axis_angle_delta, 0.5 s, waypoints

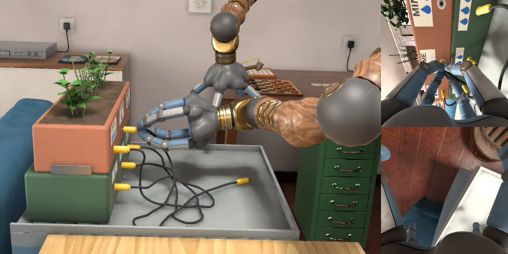R 584 -180 87, -6 -22 -97, 25 94 -22, 195, tips 0 -136 159, 137 0 162, 0 138 162, -139 0 162. L 760 169 141, 97 15 -18, -2 -72 -70, 1, tips 0 11 178, 9 1 177, -1 -9 178, -11 0 176. Camera 495 1308 510, 13 -95 -30, -99 -14 3

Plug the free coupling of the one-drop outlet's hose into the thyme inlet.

right position: 0.1 0.1 -0.1; rotation: 0.12 0.99 0.04 0.1; thumb: 0.0 0.0 0.0; index: 0.1 0.0 -0.1; middle: 0.0 0.0 0.0; ring: 0.0 0.0 0.0
left position: 1.7 0.7 0.1; rotation: -0.53 -0.64 0.55 0.2; gripper: 0.0; thumb: 0.0 -2.2 -1.5; index: -3.1 0.0 -2.4; middle: 0.1 3.1 -2.4; ring: 2.8 0.0 -2.0
